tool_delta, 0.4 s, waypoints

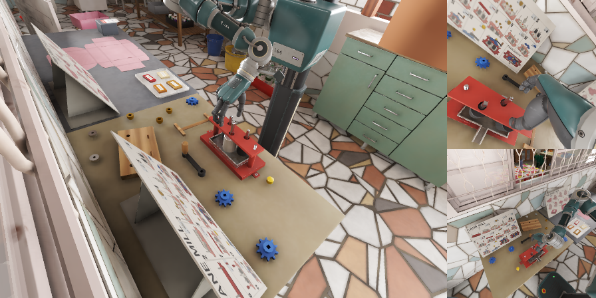R 68 433 584, 1 100 1, -78 1 -63, 69, tips 15 5 124, 23 88 125, 6 88 125, -10 41 64, -22 40 56. Base. Camera 592, 8 71 70, 99 -11 0

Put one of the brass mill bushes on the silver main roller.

R365581522500500500501t500500500i500500500m500501500r500500503l501499503 B500500500
